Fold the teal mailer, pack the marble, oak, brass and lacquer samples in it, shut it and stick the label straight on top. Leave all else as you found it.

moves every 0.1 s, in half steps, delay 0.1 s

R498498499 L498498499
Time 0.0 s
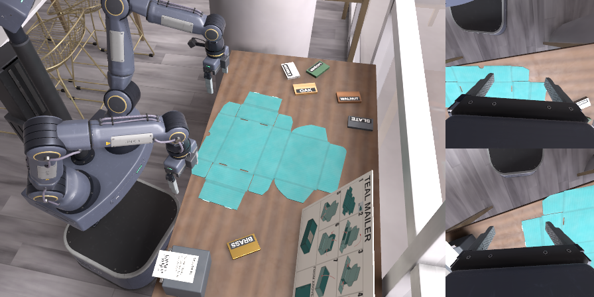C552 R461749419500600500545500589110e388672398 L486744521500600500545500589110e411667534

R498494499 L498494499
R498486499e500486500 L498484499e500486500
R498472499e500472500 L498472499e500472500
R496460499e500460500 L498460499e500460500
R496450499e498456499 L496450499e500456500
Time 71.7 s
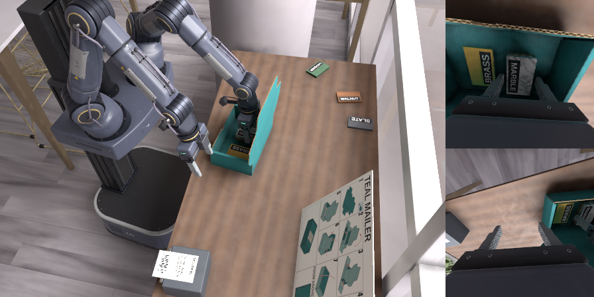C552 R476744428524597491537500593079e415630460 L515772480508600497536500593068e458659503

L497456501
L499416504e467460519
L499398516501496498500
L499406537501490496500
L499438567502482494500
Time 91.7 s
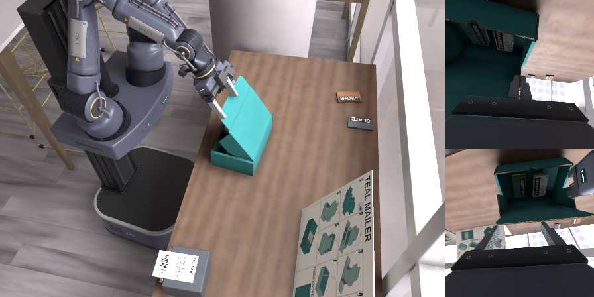C552 R497716462546587481537500593090e403632497 L510741497571566475527507596002e429635519

R474520510
R474522510
R469526511
R467532512
R467536512
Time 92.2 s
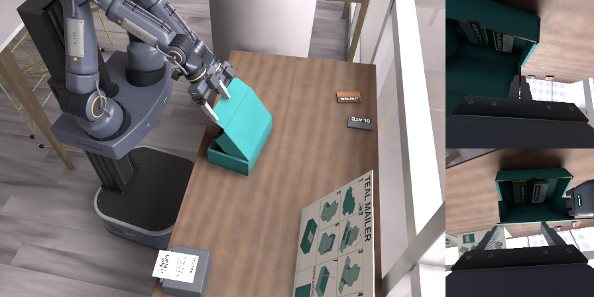C552 R490722465547586481537500593090e399632498 L510742498570567475528507596002e429635519

R476522509
R489500503
R501482498
R501482496
R503488499
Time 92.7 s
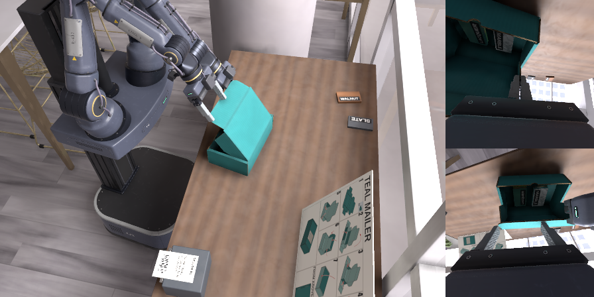C552 R488722466547587482537500593090e397632498 L510742497569568475528507596002e430635520

R503492499
hold
hold
hold
hold
L499498502501500498516
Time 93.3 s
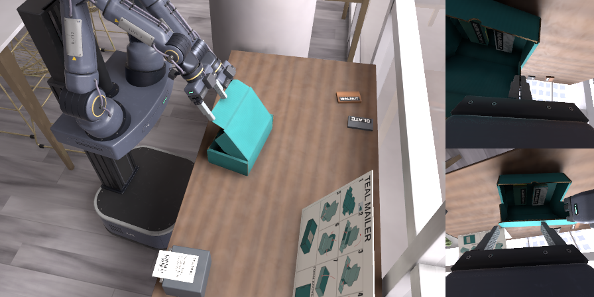C552 R489721465546587481537500593090e397632498 L510741497569568474528508596002e430635520

hold
hold
hold
hold
hold
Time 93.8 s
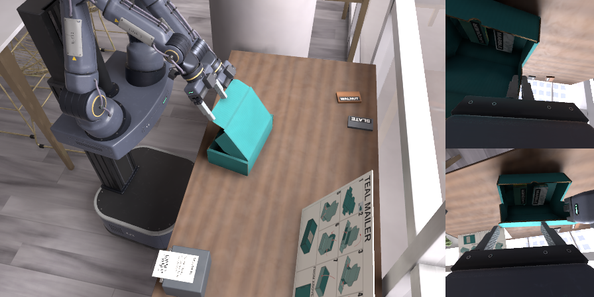C552 R489721465546587481537500593090e397632498 L510741497569568474528508596007e430634521

L497498501501498498500
L486482517
L474464536500500500500
L487468555498502506500
L512488567496504511500
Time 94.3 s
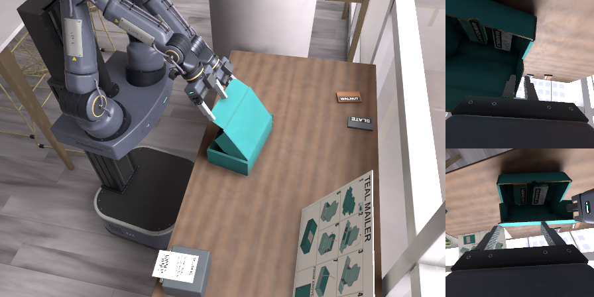C552 R489721465546587482537500593090e397632498 L508738501570567475528507596018e426632525

L528500551497506516500
L526500523496508520500
R496498499 L521496507496510520500
L522496505494508519500
L522496505494508519500
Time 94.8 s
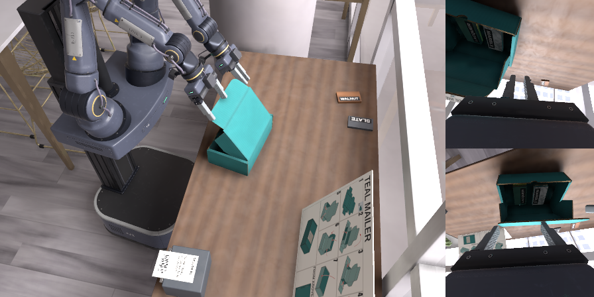C552 R489721465546587482537500593090e397632498 L512736511559575469531514594018e440627550

L523494505496508520519
R496502501 L527494500495508522500
R493506502 L530494491494510525500
R491508501 L530496486493510527500
R491506501 L530496484491512527500e551528518
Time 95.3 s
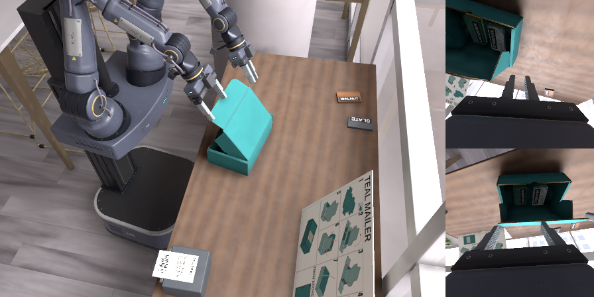C552 R488721466547587482537500593090e396632498 L520736511539583461535526590027e454632569

R489506503 L525500474490514530537e558532502
R486510504 L517510453488518544500
R484514505 L502524435487522555540
R484516505 L485532430484524558540
R486516504 L469532431487520548530
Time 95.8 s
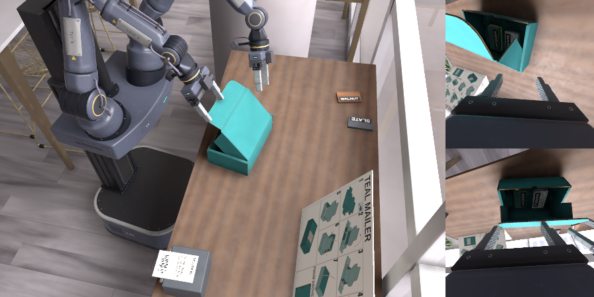C552 R485724467546587481537500593090e395631499 L526738502502587450534546582080e472643569

R484518505 L463534431491512527500
R484514503 L466534437498504508500
L476534457
R496502501 L488530477500500500500
L495520490
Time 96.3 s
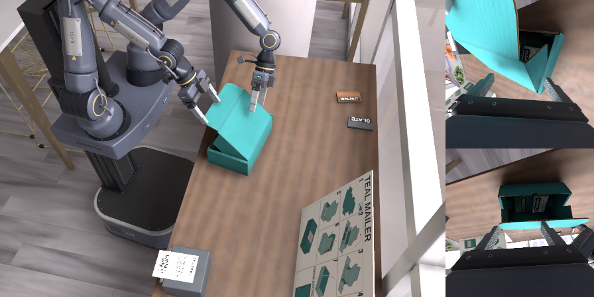C552 R483728468547587481537500593090e395632499 L519747486478581446530559575110e484654561

R498500499 L497508497
L498502499
hold
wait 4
R499500497
hold
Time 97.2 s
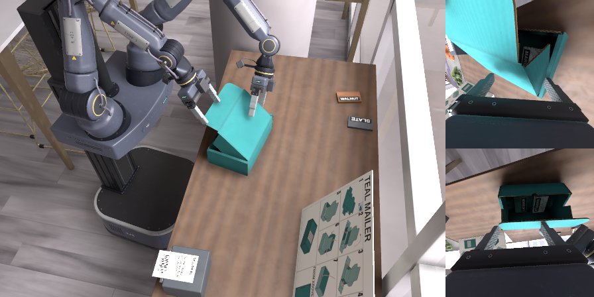C552 R483728468546587482537500593090e395632499 L519749485478581446530558575109e485655560

hold
R494520500
R491540501
R496552501
R503552497
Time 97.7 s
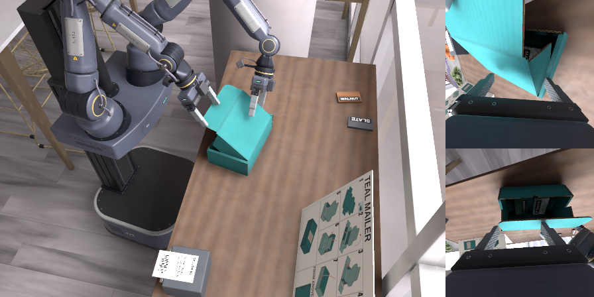C552 R482732468546587481537500593090e397632499 L519749485478581446530558575109e485655560

R511550493 L498504499503500499500
R515548492 L497506497505500497500
R518542491 L497506497508500496500
R518536491 L497508497508500494500
R520530492 L495510496512500495500
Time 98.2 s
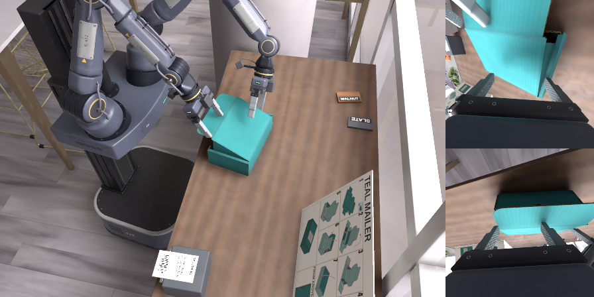C552 R485745466546587481537500593090e410634496 L519750484479583449531555578109e485654557

R517528493 L496512494514500494500
R507532498 L494514494521500492500
R496536501 L494518494526500490500
R491538501501500498500 L494518494527500488500
R489536501 L496518494525500489500
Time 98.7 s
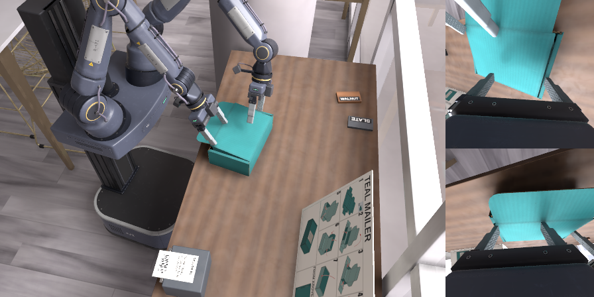C552 R488752466546587482537500593089e420637492 L518752483484591461534542584109e481652548

R491522501 L495518496522500490500
R488510505 L495518496521500492500
R467498512 L497518497521500492500
R443480515 L497516497519500493500
R437452488 L496516499515500492500
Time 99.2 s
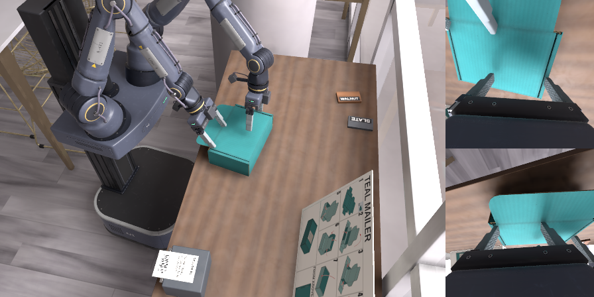C552 R487756466548586481536500593090e422638492 L518755482493598483537518591109e476651534

R452430453 L496516499515500492500
R473430426497498501500 L496516499514500494500
R491436415491494501500 L496516501512500495500
R513448406475482505500 L496514501508500496500
R526460399458470506492 L497504501
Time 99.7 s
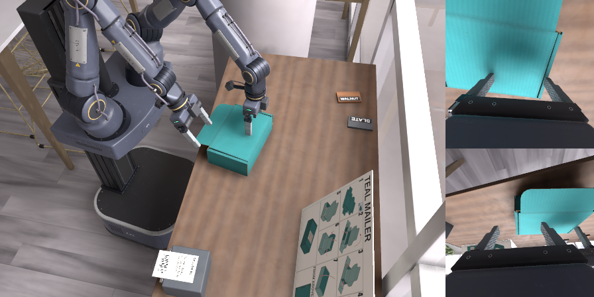C552 R475741454547586481534502594090e404628484 L518758482500600500538500593109e472652525

R529472396449464507500 L501472511
R524478392448464506485 L504438527
R518480390448462506500 L511432556
R515484394448462504492 L519456584
R518484392448462504500 L527474599
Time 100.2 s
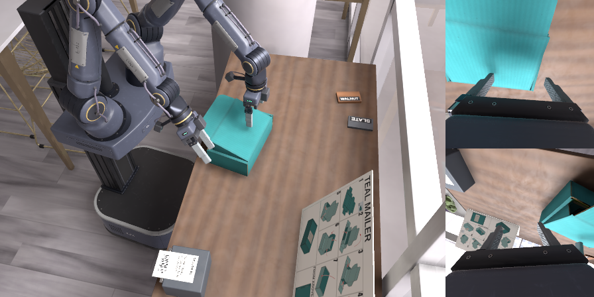C552 R482734427551577462504542591075e410630480 L519749487501600501538499593110e470647530

R517484394448462504493e546514454 L527480599
R515484389446462506500e549518444 L528482603
R510486390448462506493e551522441 L526482603
R497490390448462506500e550528434 L526482601
R480494391448462506497 L524484596
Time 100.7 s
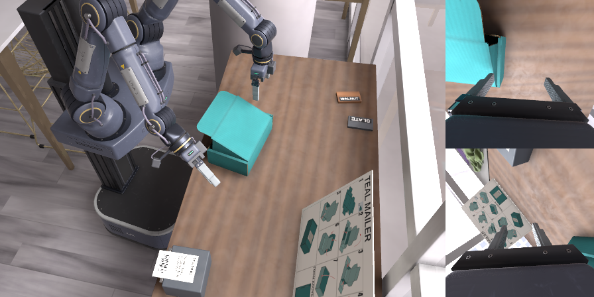C552 R486731398563559450474577558053e422633466 L526743513501600501538499593110e470642547

R462498395448462504500 L514490561
R447502403453464504500 L504494520
R434508410467476504500
R425510419483488501500 L498498499
R413518445e498528428
